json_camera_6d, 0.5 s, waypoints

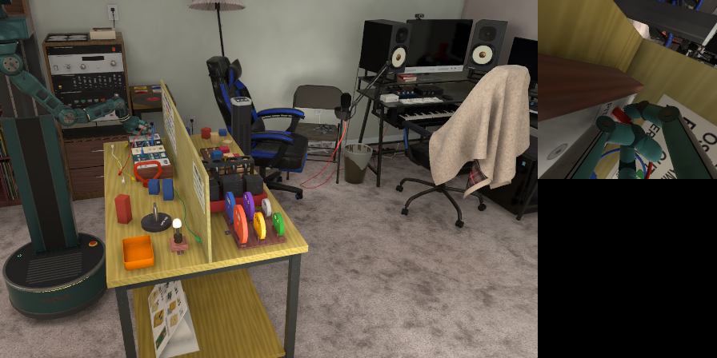R -651 -254 2471, 76 37 53, 56 -79 -26, 11, tips 0 29 103, 4 2 146, -7 4 148. Base. Camera 1792, 3 -89 -45
{"arm": {"position": [-0.651, -0.254, 2.471], "rotation": [-0.329, -0.492, 0.806, 0.557, -0.790, -0.255], "gripper": 0.011, "thumb": [0.000, 0.029, 0.103], "index": [0.004, 0.002, 0.146], "middle": [-0.007, 0.004, 0.148]}, "base": [0.000, 0.000, 0.000]}

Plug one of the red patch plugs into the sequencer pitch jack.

{"arm": {"position": [-0.654, -0.251, 2.469], "rotation": [-0.326, -0.501, 0.801, 0.558, -0.786, -0.264], "gripper": 0.013, "thumb": [0.000, 0.029, 0.103], "index": [-0.008, -0.005, 0.137], "middle": [0.005, -0.002, 0.140]}, "base": [0.000, 0.000, 0.000]}
